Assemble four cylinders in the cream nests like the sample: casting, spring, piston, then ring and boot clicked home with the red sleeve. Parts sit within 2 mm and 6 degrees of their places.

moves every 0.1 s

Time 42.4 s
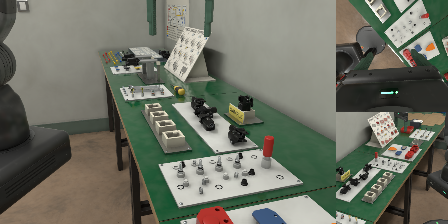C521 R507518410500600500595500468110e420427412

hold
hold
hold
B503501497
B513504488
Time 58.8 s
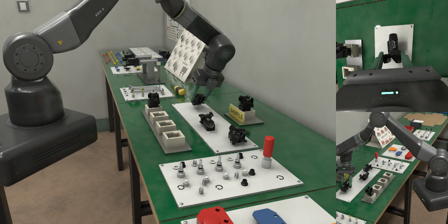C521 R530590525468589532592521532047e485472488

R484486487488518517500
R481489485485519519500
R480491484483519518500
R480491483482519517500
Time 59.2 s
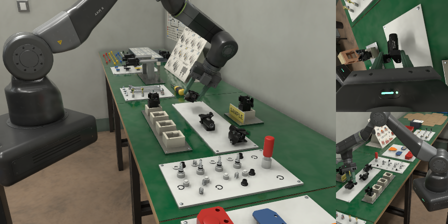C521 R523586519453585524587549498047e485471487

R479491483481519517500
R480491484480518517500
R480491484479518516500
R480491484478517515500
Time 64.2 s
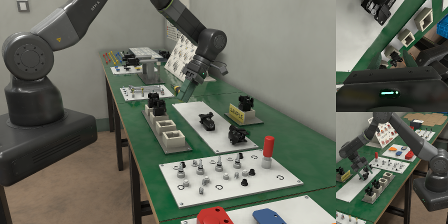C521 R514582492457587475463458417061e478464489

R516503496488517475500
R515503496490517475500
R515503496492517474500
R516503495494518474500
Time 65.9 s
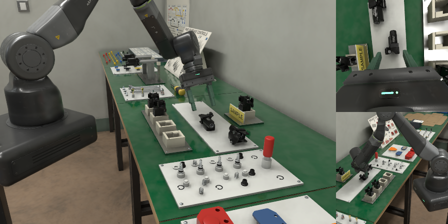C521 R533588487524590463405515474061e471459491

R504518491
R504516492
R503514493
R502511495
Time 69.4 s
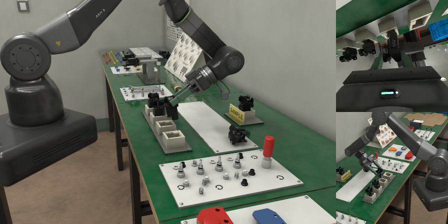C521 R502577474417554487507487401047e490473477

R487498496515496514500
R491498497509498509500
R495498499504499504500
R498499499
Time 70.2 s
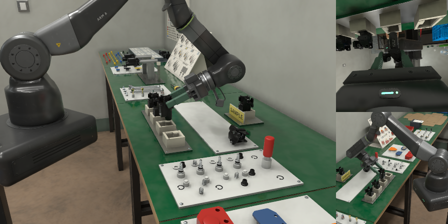C521 R499577473411545491510500401047e494477476

R499511499
R499513499499500502500
R498513499
R498514499500500501500
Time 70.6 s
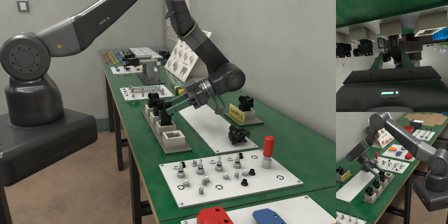C521 R499583472410543490511500401047e497482476

R499513500
R499511500
R498509500500500500517
hold
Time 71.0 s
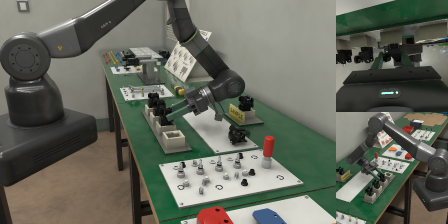C521 R499588472410542490511500401047e499486477

hold
hold
hold
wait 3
R504492501501500497500
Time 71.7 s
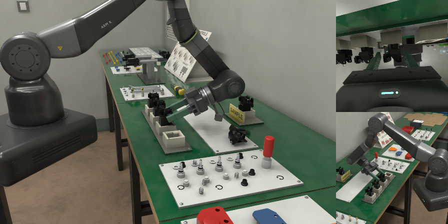C521 R499588472410542491511500401064e499487477

R510485501503500492497
R518478500506499488500
R524476498511497486500
R526484494519494488500
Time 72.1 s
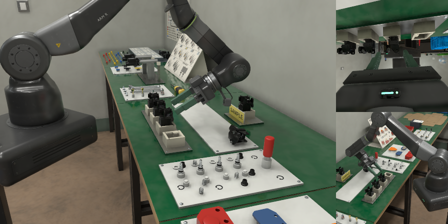C521 R507580472418557494513508401061e494476474

R526494489525490490500
R526499486527488490500
R526499485527487490500
R525500485526486489500
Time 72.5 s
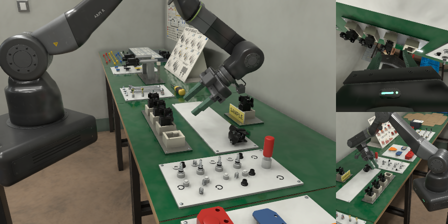C521 R519578467428569506533542415061e494473465

R525500486525485487500
R526499486524484486500
R526499485523484486500
R525500485522483485500
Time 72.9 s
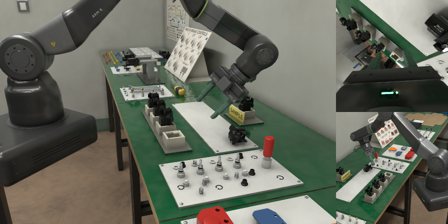C521 R531578460440578518560558445061e495472457

R525500485522483484500
R525500486521482483500
R525502486519482483500
R525505486518482482500
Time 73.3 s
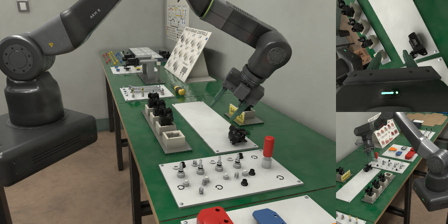C521 R543579454455584529584551483061e496473449

R525507486517481481500
R525510486515482481500
R523513487513484482500
R517511490510487485500
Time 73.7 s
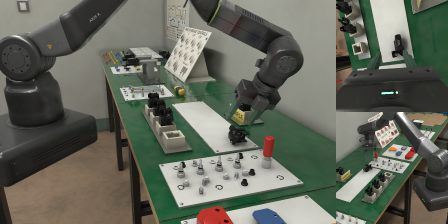C521 R554584447469587539595526517061e499477443

R510507493506492490500
R504504497503496495500
hold
hold
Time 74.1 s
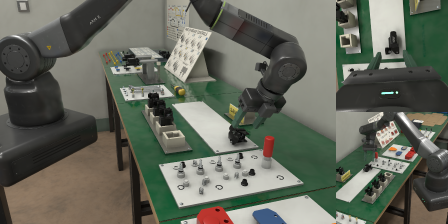C521 R557586446474587542595515526061e499479441

hold
hold
R497507504
R494514507
R493517508
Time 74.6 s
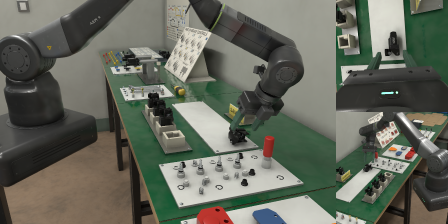C521 R556589447474587542595516526061e500480441

R494516508
R494514507
R495511506
R497505503
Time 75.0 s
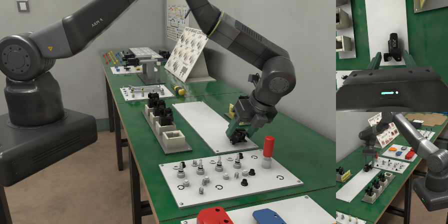C521 R554596450474587542595516526061e501482443

hold
hold
R499499500500500500475
hold
hold
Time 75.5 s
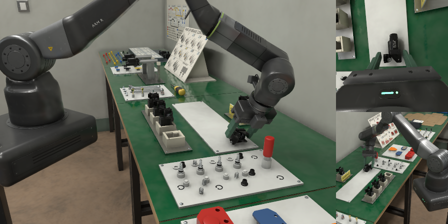C521 R554596451474587542595516526055e502482443

hold
hold
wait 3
R498489500
R495479500499502501500
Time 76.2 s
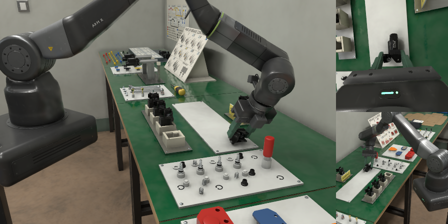C521 R554595451474587542595516526047e501481443

R488477499494508509500
R481481499489514517500
R477485500486518521500
R473488500484519522500
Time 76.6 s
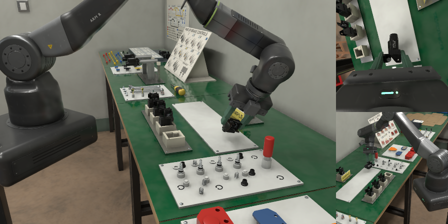C521 R547587450463586535592538504047e498476446

R472489500481519521500
R472489500480518520500
R472489500479518519500
R472490499478518519500
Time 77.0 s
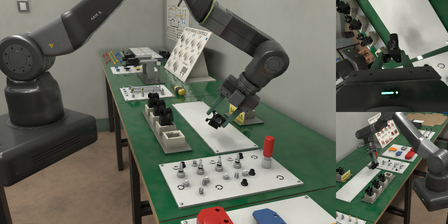C521 R535582451445580523572559465047e497475450

R472490499476517518500
R472490500475516516500
R473490500474515515500
R473490500473515514500
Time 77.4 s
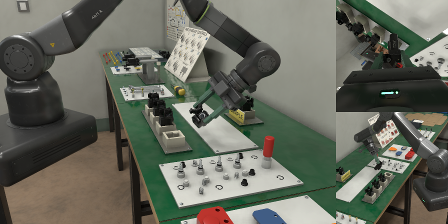C521 R523578450430571510543554428047e496474454

R472492500472514513500
R471494499472513512500
R472497499472511511500
R474500499473510510500
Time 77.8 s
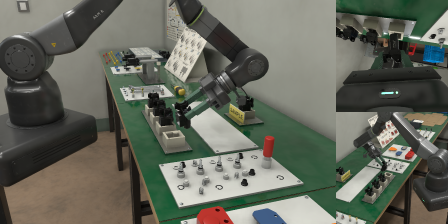C521 R511576450418558497519523404047e496474459

R481501500478507507500
R488501500486504504500
R493500500493502502500
hold
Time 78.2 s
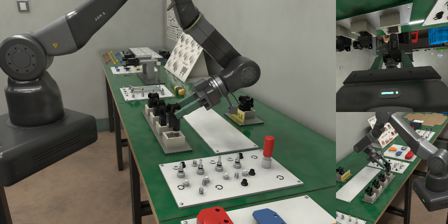C521 R505577451414550491511500401047e497476462

hold
hold
hold
R499505500
R499511500500500501500
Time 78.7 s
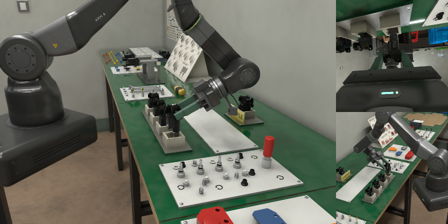C521 R505579451414549491511500401047e497477462

R499514500500500502500
R499514500
R498513500499500501500
R498513500
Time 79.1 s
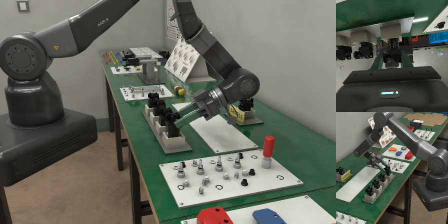C521 R505585451412547490511500401047e500483463

R499511500
R499509500500500500517
R499504500
hold
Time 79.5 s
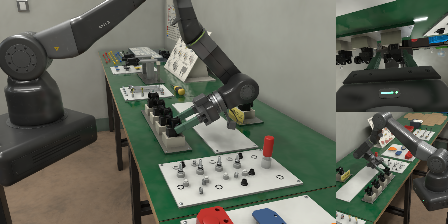C521 R505588451412547490511500401064e502486463

hold
hold
hold
hold
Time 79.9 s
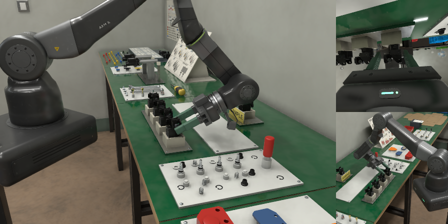C521 R505588451412547490511500401064e502486463

hold
hold
hold
hold
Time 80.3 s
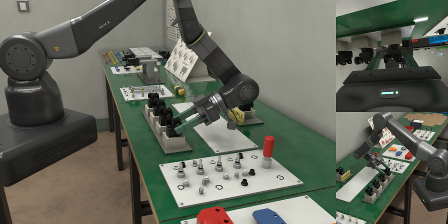C521 R505588451412547490511500401064e502486463

R500498500
R504491500501500496500
R510483500503500492460
R515475497504500488460
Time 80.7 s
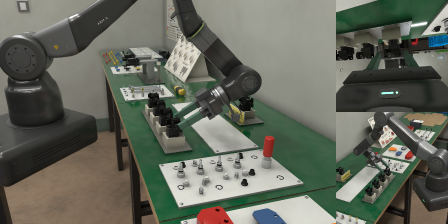C521 R509583451416554492511501401064e500481462

R517473491504500483460
R513481478503500475500
R508493465503501468500
R507499458503501464477
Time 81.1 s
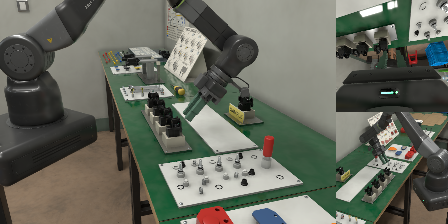C521 R514577439445583496510502401024e487462455

R507499455503500464500
R507501457503500464500
R507506460503500466500
R505519471502500476500
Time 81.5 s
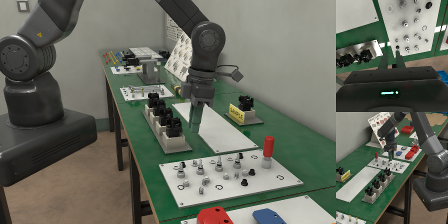C521 R517579421493600500511501401020e471447442

R503532483500500487500
R502532493500500495500
R500522498
R499510500
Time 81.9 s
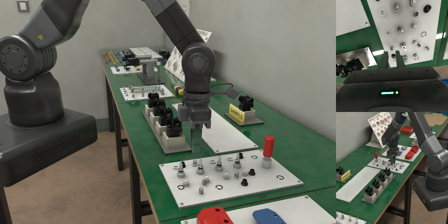C521 R518591418500600500511500401020e477452439

R499503501
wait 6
R499500501
hold
hold
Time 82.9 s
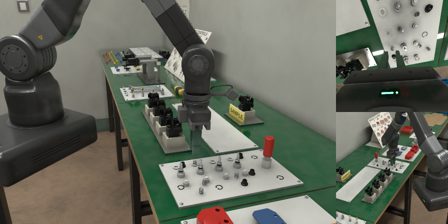C521 R518592418500600500511500401020e478452439

hold
R499505500
R500510500
R500513500
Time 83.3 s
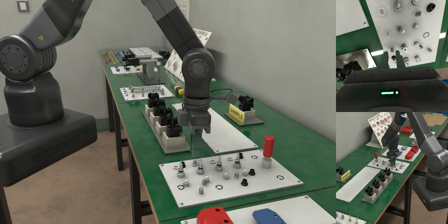C521 R518595418500600500511500401020e479454439

R499514500
R499512501
R499508501
R499504500
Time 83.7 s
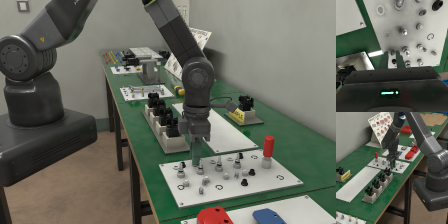C521 R518600418500600500511500401020e483457438

hold
hold
R499499501500500499487
hold
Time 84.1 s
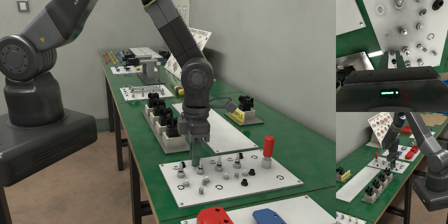C521 R518600418500600500511500401020e483458438

hold
hold
hold
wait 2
R500500500500500500497
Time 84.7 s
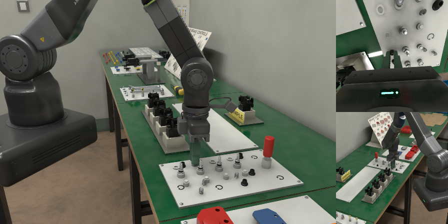C521 R518600418500600500511500401009e483458438

hold
hold
hold
R499490500
R499479500
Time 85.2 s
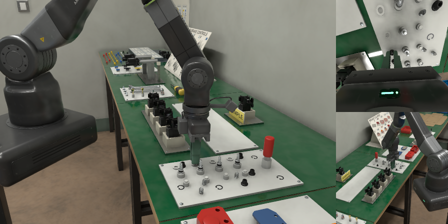C521 R518598418500600500511500401009e482457438

R499466501
R499457502
R496457511
R492464523
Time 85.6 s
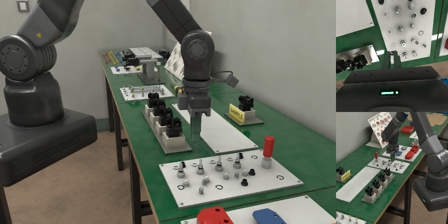C521 R518582420500600500511500401009e470446441

R488478536
R485492545
R484499548
R484500549
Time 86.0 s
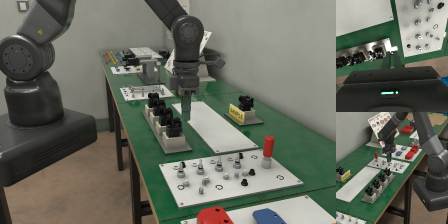C521 R512576438500600500511500401009e462440451

R484500549
R483500548
R483500548
R484500549
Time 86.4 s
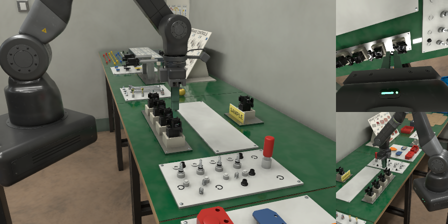C521 R505576460500600500511500401009e456439462

R484499549
R483499548
R483499548
R484500549
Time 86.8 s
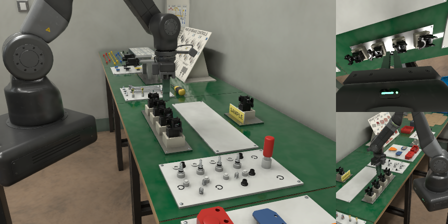C521 R499576482500600500511500401009e451438473

R484500549
R484500548
R484499548
R485500546
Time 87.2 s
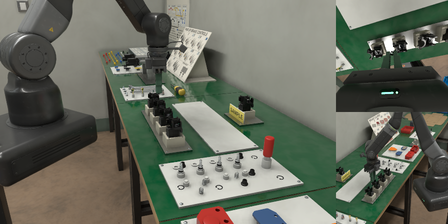C521 R492576503500600500511500401009e446440483

R488506534
R493512521
R497513509
R499511502
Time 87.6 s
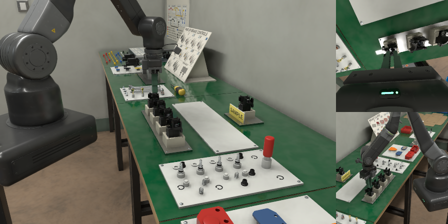C521 R489580514500600500511500401009e446443491

R499506499
hold
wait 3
R500499499
hold
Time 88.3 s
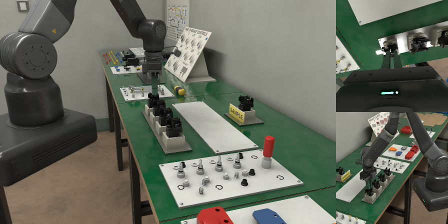C521 R489582514500600500511500401009e447444492

hold
hold
R499500499500500500507
hold
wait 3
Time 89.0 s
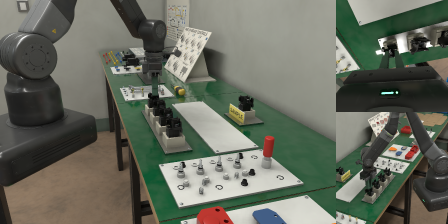C521 R489582514500600500511500401016e447444492

hold
hold
hold
R501493494500500500504
R503488486
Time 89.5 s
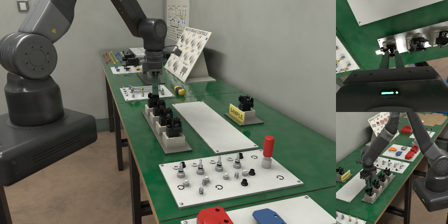C521 R490580512500600500511500401016e447443491

R507491471
R510496458
R511499451
R511499449
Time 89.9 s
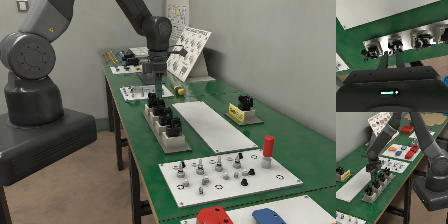C521 R494579494500600501511501401020e449440481

R512499449
R512500449
R512500449
R512499449
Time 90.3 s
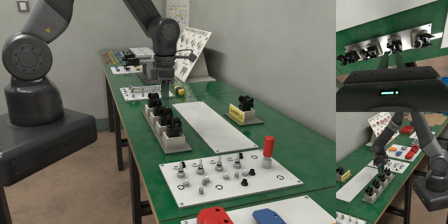C521 R499579471500600501511501401020e454439470

R512499449
R512499450
R511499450
R511499449
